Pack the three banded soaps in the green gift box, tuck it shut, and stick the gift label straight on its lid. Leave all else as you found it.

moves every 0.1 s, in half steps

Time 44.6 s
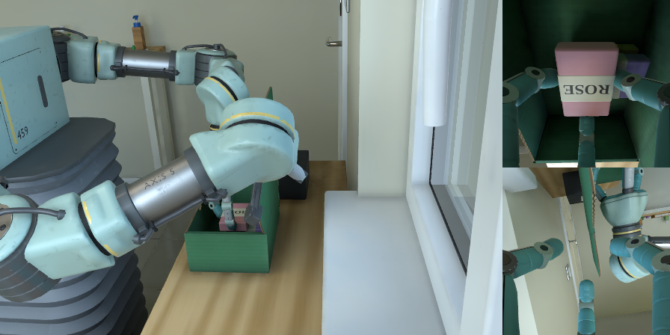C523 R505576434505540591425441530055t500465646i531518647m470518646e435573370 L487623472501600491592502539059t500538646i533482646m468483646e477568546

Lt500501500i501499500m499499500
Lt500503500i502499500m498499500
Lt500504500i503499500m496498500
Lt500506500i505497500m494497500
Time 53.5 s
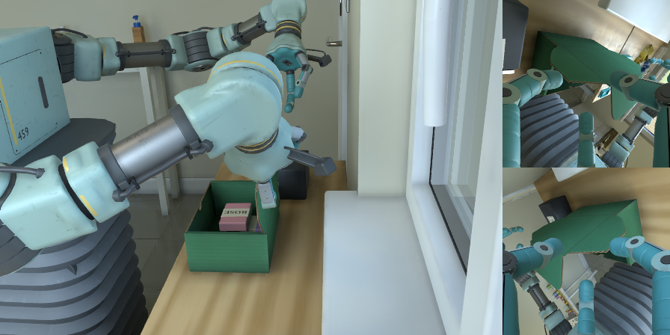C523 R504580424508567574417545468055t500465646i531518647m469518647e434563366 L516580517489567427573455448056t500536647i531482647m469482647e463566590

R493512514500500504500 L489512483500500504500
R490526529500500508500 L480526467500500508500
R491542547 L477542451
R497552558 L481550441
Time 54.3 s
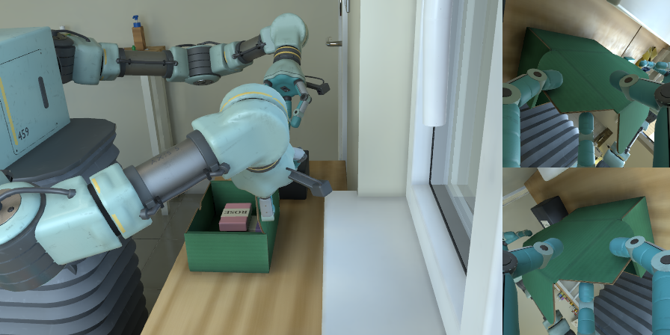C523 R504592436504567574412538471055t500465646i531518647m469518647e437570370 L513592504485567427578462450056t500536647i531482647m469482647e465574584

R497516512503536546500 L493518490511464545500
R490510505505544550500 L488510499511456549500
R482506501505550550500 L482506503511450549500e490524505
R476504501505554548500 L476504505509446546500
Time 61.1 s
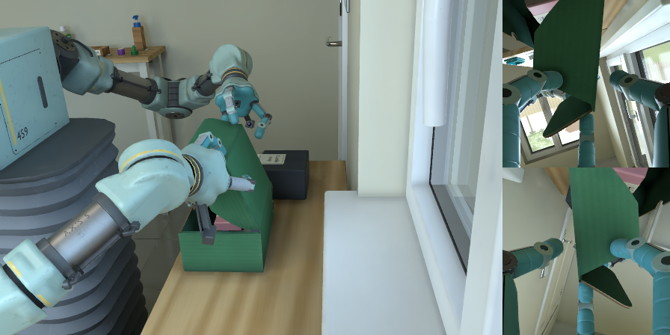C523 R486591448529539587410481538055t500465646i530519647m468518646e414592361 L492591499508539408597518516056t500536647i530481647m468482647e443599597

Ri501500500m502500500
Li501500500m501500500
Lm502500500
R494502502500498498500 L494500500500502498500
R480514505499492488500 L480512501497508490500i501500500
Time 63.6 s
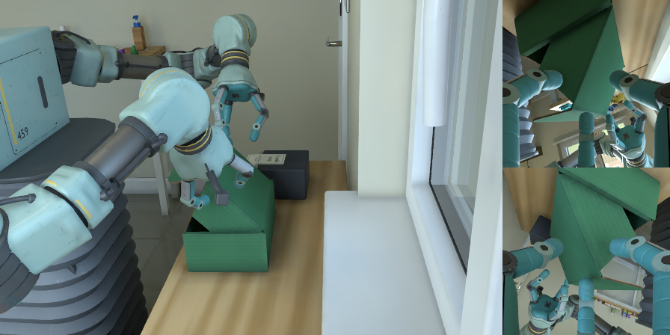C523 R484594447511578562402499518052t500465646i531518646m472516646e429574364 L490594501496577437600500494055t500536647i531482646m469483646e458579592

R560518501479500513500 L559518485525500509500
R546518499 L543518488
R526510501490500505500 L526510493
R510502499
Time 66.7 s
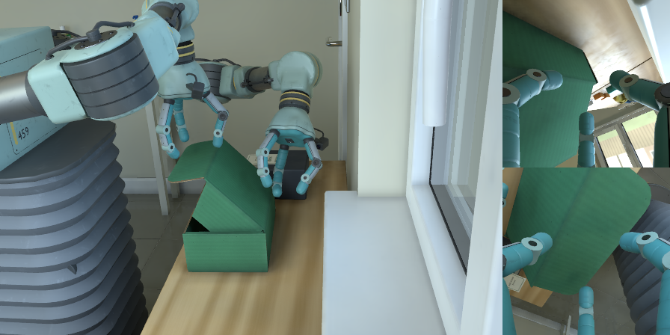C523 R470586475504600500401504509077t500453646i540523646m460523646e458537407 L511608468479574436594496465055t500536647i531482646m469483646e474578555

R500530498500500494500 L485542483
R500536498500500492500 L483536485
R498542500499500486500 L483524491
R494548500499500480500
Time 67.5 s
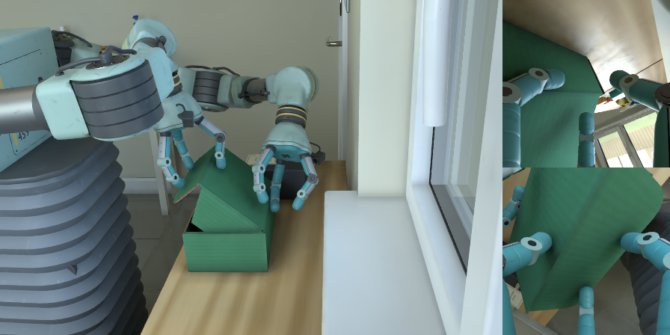C523 R471600475526596497404526509078t500453646i541524646m460524646e459544407 L509615466479574436593496465054t500536647i531484646m469483646e473583554

R514542497496500456500t500501501e505512512
R520536497498498460500e502502508 Li500497501
R526524497498498472500e500494504 Li500496500
R526514497499500486500i500499501e500494498
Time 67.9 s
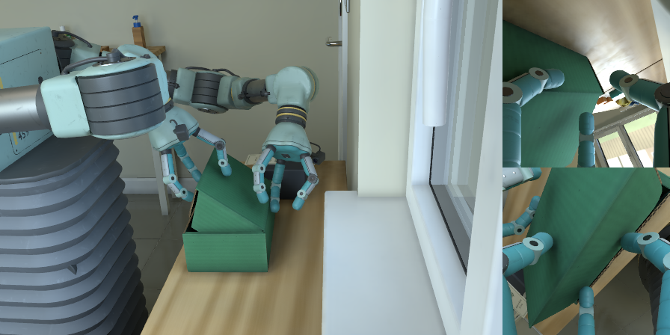C523 R475605474544590496411545508078t500454647i541524646m459524647e460545408 L509614466479574436593496464055t500536647i531484647m469483646e472583553

R520516499500500498500e500504496
R508524500500500508500e500516494 Li500496500
R496528500503500518500i499498500 Li500495500
R488528501503500526500m500499500
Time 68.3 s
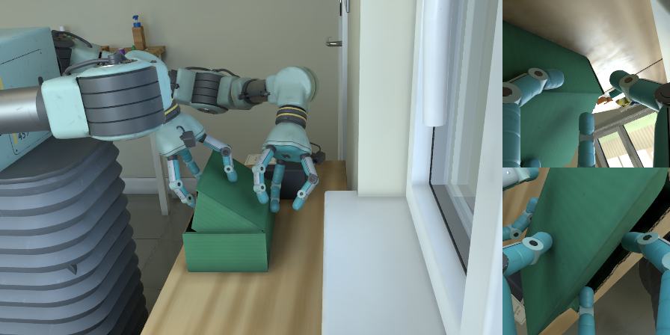C523 R476609474541591496409541509079t500452647i541525647m459524647e460546408 L509615466479574436593496464055t500536647i531483647m469483646e472584553

R480522501504500534500t500500499 Li500495500
R476522501504500540500i499497500 L496498500500498502500
R476522501504500544500t500503499i496497499m504497499
R478522501505500546500t500508500i492494499m508495499
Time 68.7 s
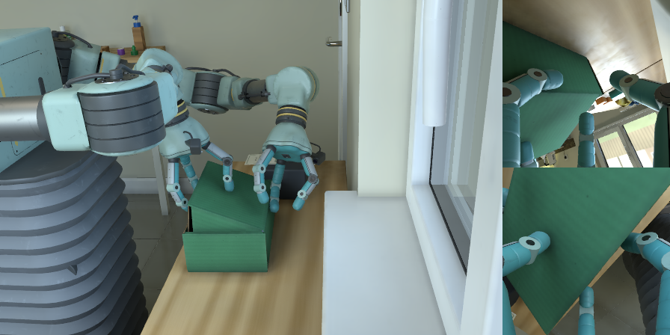C523 R473612475526596497404526509079t500451646i540524647m460524647e459550407 L509615466479574436593496465055t500536647i531482647m469483646e473584553

R482524501505500546500 Li500495500
R486524499504500544500t500508500i495496499m506496499
R490524499504500534500i496497499 L496496500i500498500
R494520498t500508499
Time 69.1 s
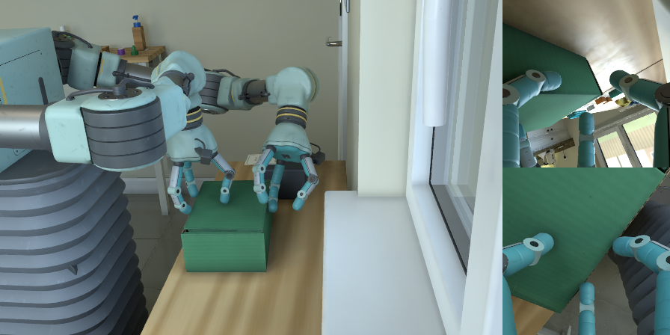C523 R471615475504600499401504510064t500455646i533519646m467520645e459554406 L509615466479574436594497465056t500536647i531480647m469483646e472584553

R494514500t500503499i502501500m497501500
Rt500501500i504502501m496502501 Li500499500
Rt500499500i505503501m495502501 Li500499500
Rm495503501 Li500499500
R494510500500498504500m494503501 Li500500501
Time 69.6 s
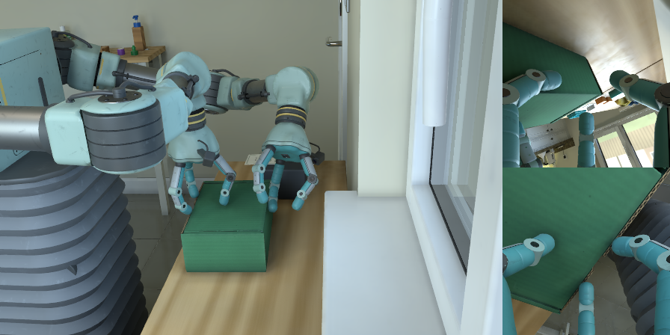C523 R471616475502600500400502510064t500456646i533519645m467519645e459555406 L508615466479574436594497465056t500536647i531481647m469483646e472584553

Ri506504502
Rt500499501 Li499500500
hold
R494508498t500506500i499499501m503498501 L498494500t500495500i495503499m503502500
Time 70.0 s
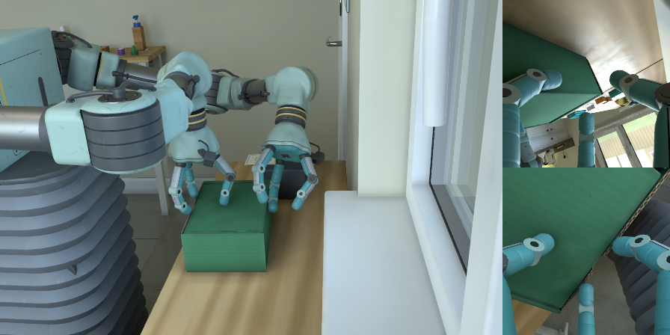C523 R471616475501600500400501509066t500455646i533519645m466520645e459555406 L508614466479574436594497465056t500536647i531481647m469483646e472584553

R494494498t500516497i486492497m515491497 L503474510t500488500i489507500m510505501
R496476498t500522495i480489494m521488494 L505448526500500498500t500488500m510505500
R502462494500500500500t500519495i479489493m522488493 L503424562500500494500t500488500i490507500m511506500
R507448490t500515496i483491494m517491494 L493412597497502486500t500495499i495504498m505503498
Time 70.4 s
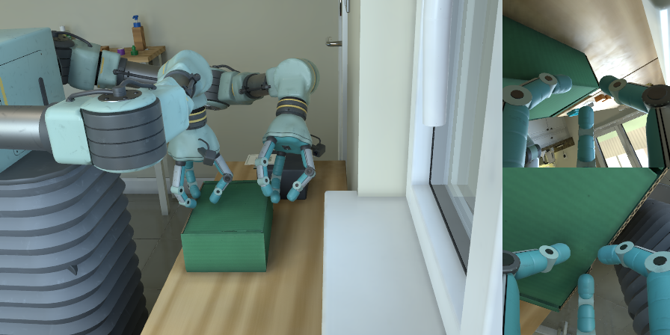C523 R471615475500600500400500509032t500473643i519511642m480511642e459554406 L509611468479574436594497465035t500524647i522487647m478487647e473581556

R517452479500500496500t500492504i509505506m491505506 L475430624492504470500t500499500i498501500m501501500
R517464481t500496506i508504508m492505508 L472456604490504470500t500497499i496502499m504502499
Rt500496505i506503507m494504507 L476482565t500487495i484509493m515509493
Ri499500502 Lt500498500i498501500m503502500
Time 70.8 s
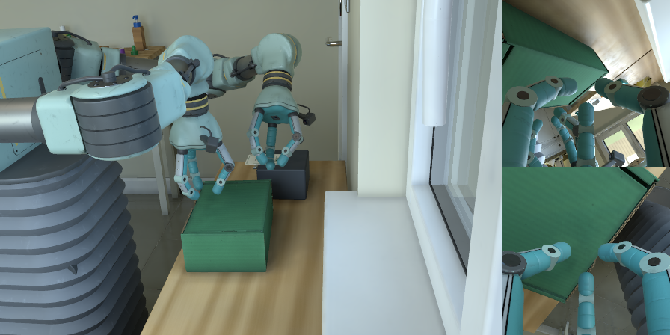C523 R473608472502600500400502509032t500474647i520511647m480512646e458550404 L506601485488574434592483464017t500516645i514492645m486492645e468579573

Rt500503499i497499499m503498499 Lt500495498i493504497m506504497
Rt500515494i483490491m517490491 Lt500506503i507496504m494497504
Rt500502500i499499500m501499500
Rt500506498i492495497m508495497 Lm495497503
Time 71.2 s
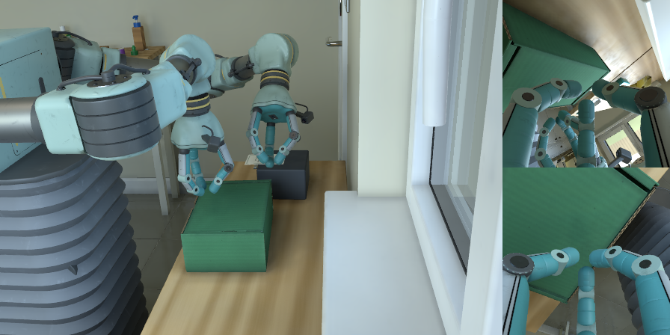C523 R474608472502600500400502509010t500484644i510506643m490506643e458549403 L506601485489574433591481464017t500517646i514492646m486492646e468580574

R502496494t500495503i508505504m492504504 L491498513498500492500
R519490479500500496500 L471504554490504468500
R536484462500500494500t500497502m493504503 L452508601485506445500
R549478451500500492500 L433512636478510425500
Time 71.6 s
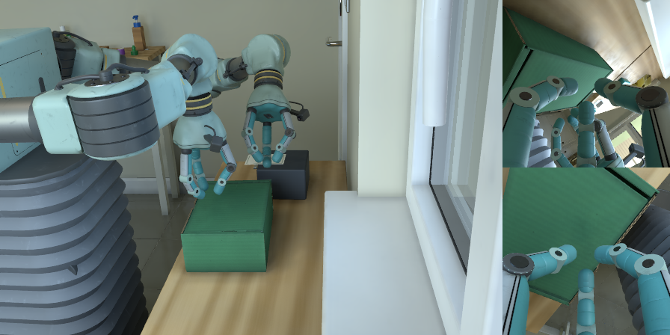C523 R476607470503600500400503509023t500480647i517510646m483509646e458548402 L504602491496572431588470464021t500519647i516491647m484491647e463583582

R553476447500500492500 L424512652475510417500
R553476447500500492500 L422514653475512415500
R553478445500500492500 L424514646477512419500
R547480451 L435512626482510429500e319472632
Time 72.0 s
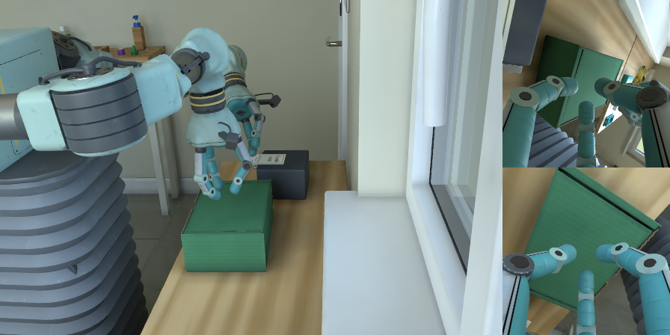C523 R484604463506600500401506509025t500480647i518510647m482510647e455546397 L495604511518561423569436466021t500519647i516491647m484491647e436588610

R540482458500500494500 L444510605485508439500
R534484464 L453508589485506447500
R530486468500500494500 L460508580487506453500
R526488470 L466506574488504459500
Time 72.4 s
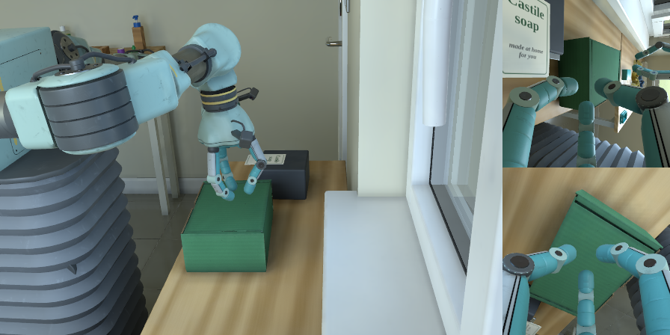C523 R491602457509600499401509509025t500480647i518510647m482510647e454544394 L486605529533544417540414470021t500519647i516491647m484491647e413581624

R523488475 L470506566490504463500
R521490477500502496500 L471506560490504467500
R519490479 L471508558492504466500
R519490477500500496500 L471508558492504466500
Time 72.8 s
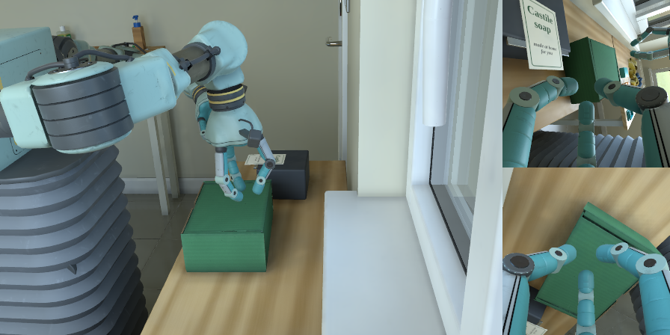C523 R495601453511599499401511509025t500480647i518510647m482510647e453543392 L482606538539533414523406474021t500519647i516491647m484491647e402577628

R515490481 L475504549492502472500e432554494
hold
L489498517
hold
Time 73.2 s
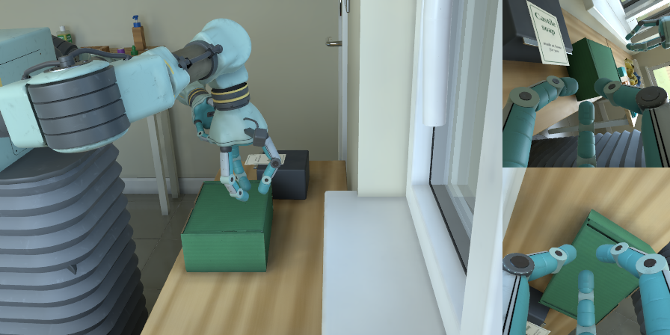C523 R497600451512599499401512509025t500480647i518510647m482510647e452542391 L480607544541526413512403477021t500519647i516491647m484491647e393584627

hold
hold
R498498498
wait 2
R498498496
hold
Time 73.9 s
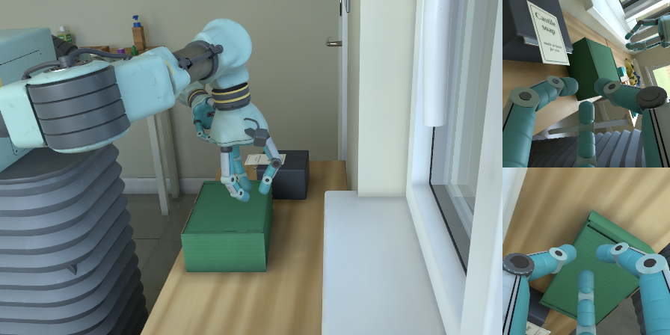C523 R497600451512599499401512509025t500480647i518510647m482510647e452542391 L479607544541526413511403477021t500519647i516491647m484491647e392584627

hold
hold
L500502498
R496500506 L512530491500502500500
R497502514 L525560483
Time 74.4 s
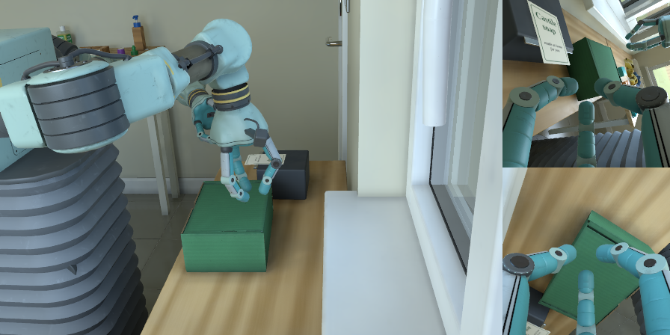C523 R497600451512599499401512509025t500480647i518510647m482510647e452542391 L480608544541526413511403477021t500519647i516491647m484491647e393584627

R497504520 L539574474
R497506524 L546570467500502500500
R497506524 L550548463
R495506524 L548526461
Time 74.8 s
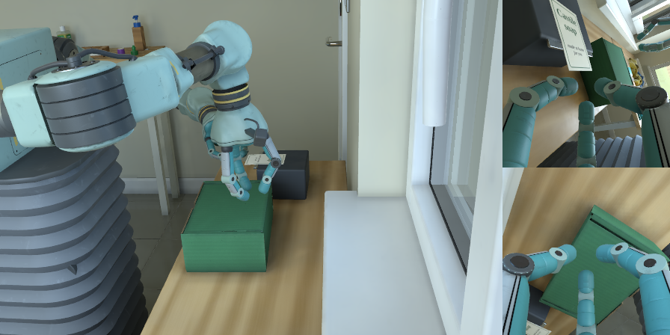C523 R497601454512599499401512509025t500480647i518510647m482510647e454543394 L485618541540525412511403477021t500519647i516491647m484491647e399594623

R495506524 L544508463
R495504522 L538500468
R497504518 L525498479
L513498487
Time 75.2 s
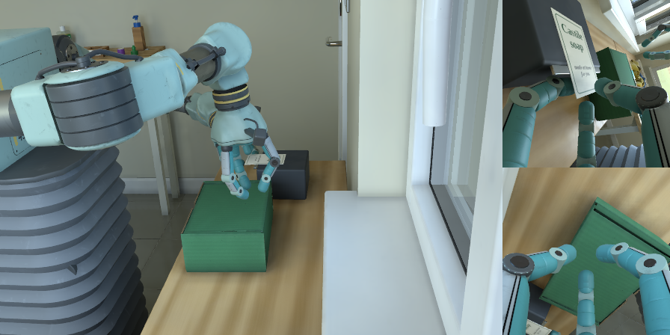C523 R496602458512599499401512509025t500480647i518510647m482510647e455544397 L493620536540525412511403477021t500519647i516491647m484491647e407598619

hold
hold
L498496498
hold
Lt500495500i496502500m504502500
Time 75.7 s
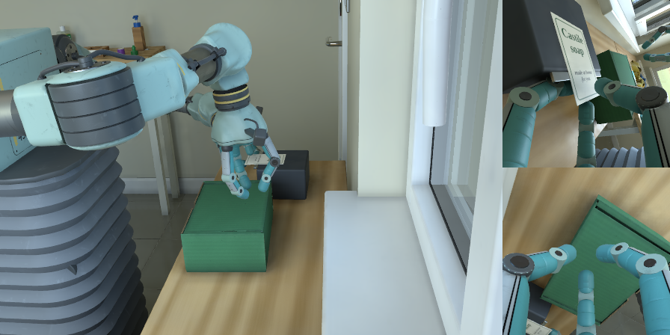C523 R496602458512599499401512509025t500480647i518510647m482510647e455544397 L494620535540526412511403477021t500519647i516491647m484491647e407598619

L500496498t500494500i495503500
L502496498t500494500i495503500m505503500
Lt500494500i495503500m505503500
L502498498t500494500i495503500m505503500
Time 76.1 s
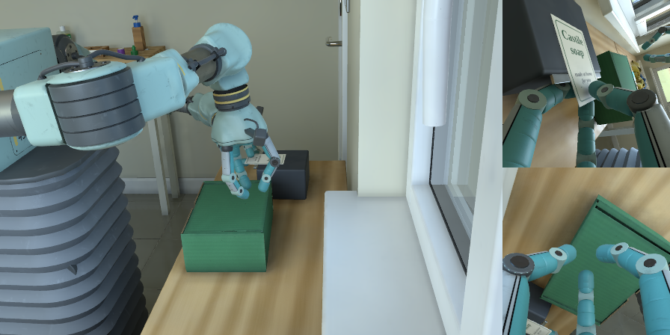C523 R496602459512599499401512509025t500480647i518510647m482510647e455544397 L494620535540526412511403477007t500511647i510494647m489494647e408598619

Lt500494500i494503500m505503500
Lt500499499i494503499m505503499
Lt500500499i499501499m506504499
Lt500494497i495504496m504503497
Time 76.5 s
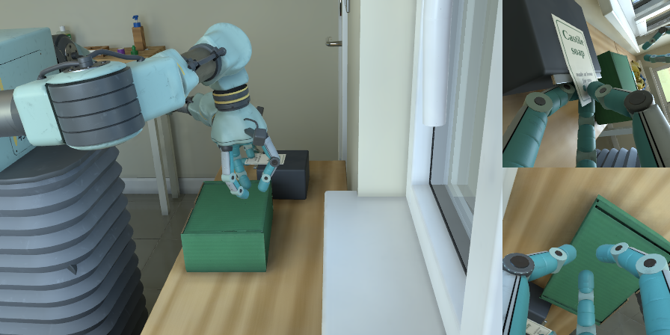C523 R496602459512599499401512509025t500480647i518510647m482510647e455544397 L494620535540526412511403477003t500510647i507495647m492496648e408598619

Lt500490496i492506495m508504495
L498496498t500487494i489508493m511506492
L490490501i489508493
L482480501t500490495
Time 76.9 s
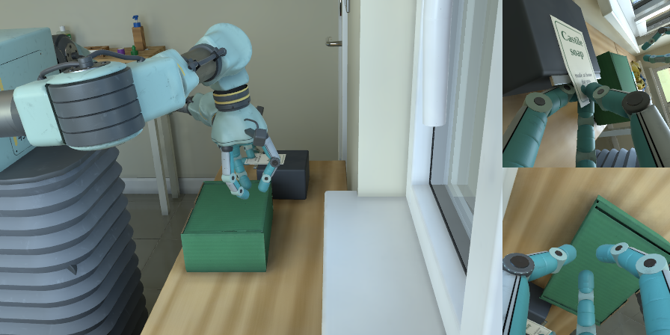C523 R497602458512599499401512509025t500480647i518510647m482510647e455544397 L494620535540526412511403477000t500508647i505495647m493495647e408598619

L466464502
R496496498 L454450499500500502500
L452438475498498508500
L457432446495496516500
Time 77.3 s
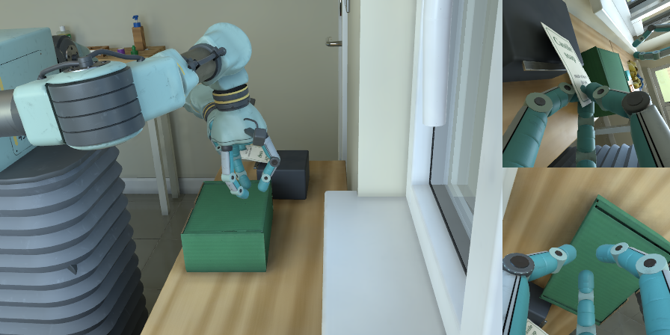C523 R496602459512599499401512509025t500480647i518510647m482510647e455544397 L488613534540526412513404477000t500507647i505496646m493496646e405592622

L468432422491494523500
L475434411489492525500
L479438407489492525500
L481444409489492525500
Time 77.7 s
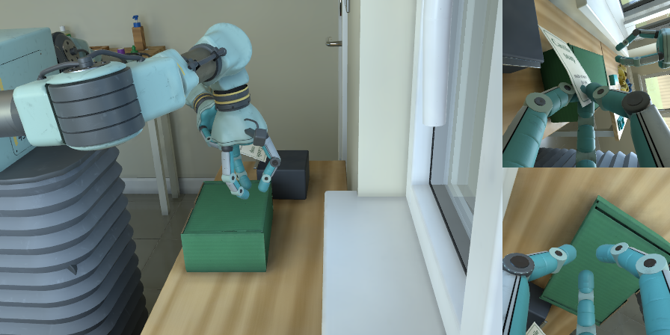C523 R497602458512599499401512509025t500480647i518510647m482510647e455544397 L485604521540527413525405482000t500507647i505496646m493496646e412584624

L481448409489492525500
L481456403489492525500
L480464395491492525500
L482480389491492523500
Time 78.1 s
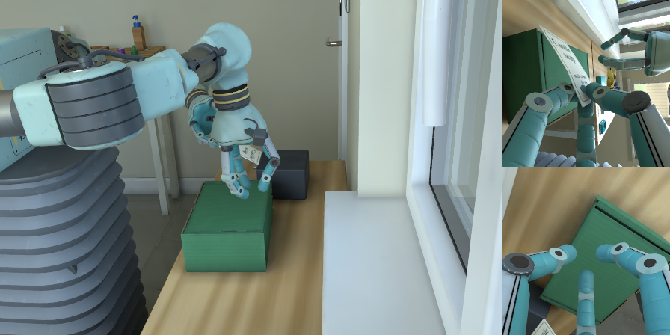C523 R496602458512599499401512509025t500480647i518510647m482510647e455544397 L482598507539528412538408488000t500507647i505496646m493496646e421587619

L484494387493492518500
L486508387493492516500
L484518389495492514500
L482524389495494514500
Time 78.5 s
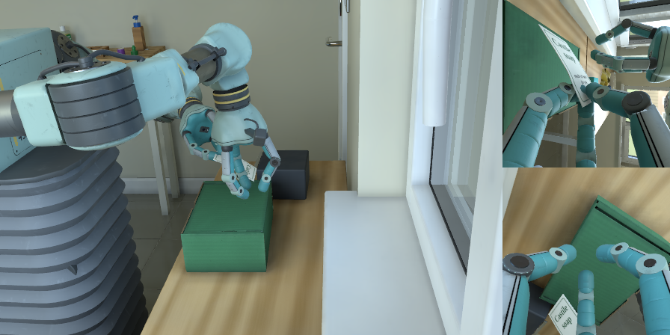C523 R496602458512599499401512509025t500480647i518510647m482510647e455544397 L480600490540528413546412493000t500507647i505496646m493496646e431604605

L482526389495494514500
L485522411
L489514441
hold
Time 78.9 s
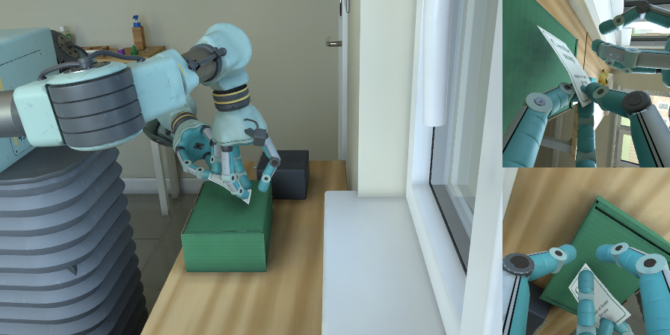C523 R496602458512599499401512509025t500480647i518510647m482510647e455544397 L479603477540529413551414495000t500507647i505496646m493496646e435616589

hold
hold
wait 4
L500498500
hold
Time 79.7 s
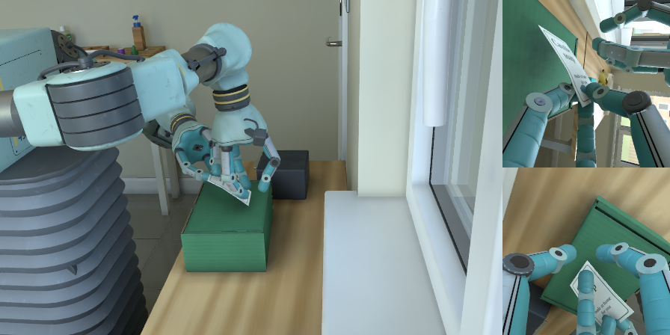C523 R496602458512599499401512509025t500480647i518510647m482510647e455544397 L479603476540529413551414495000t500507647i505496646m493496646e435617588

hold
hold
R499508524 L500506500500500498500
R503518546 L500514502500500494500
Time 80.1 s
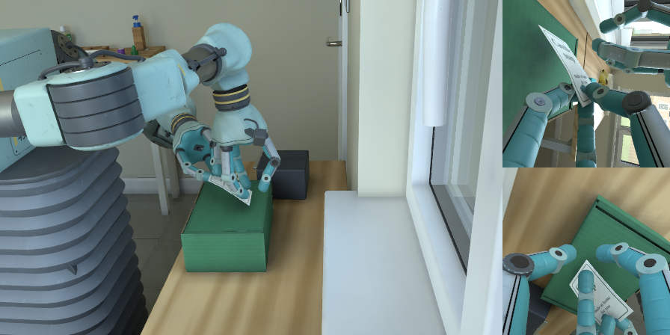C523 R496602459512599499401512509025t500480647i518510647m482510647e455544397 L479604477541529413551414495000t500507647i505496646m493496646e435617588

R504530568 L502522502500502494500
R504534572 L502522504
R499540558 L504520502500502502500
R494542538 L504516500500500506500
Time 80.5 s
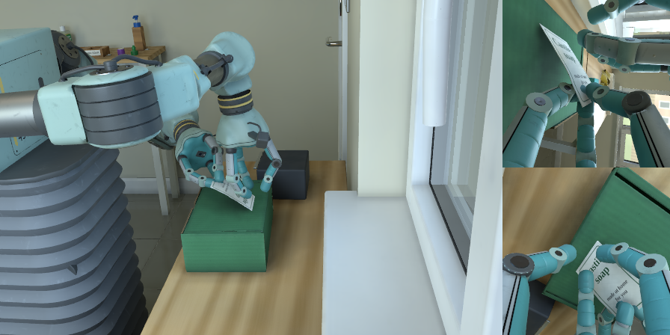C523 R497608469512599499401512509025t500480647i518510647m482510647e459547406 L480607477540528413549413495000t500507647i505496646m493496646e433618589

R493540518 L502510498
R494534506
hold
hold
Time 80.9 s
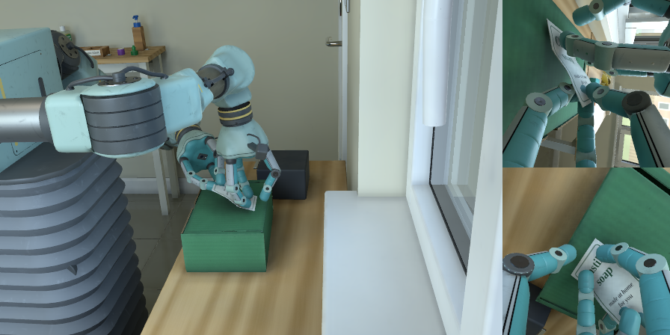C523 R497613471512599499401512509025t500480647i518510647m482510647e460551408 L480609477540529413551414495000t500507647i505496646m493496646e433618589

hold
hold
R498498498
hold
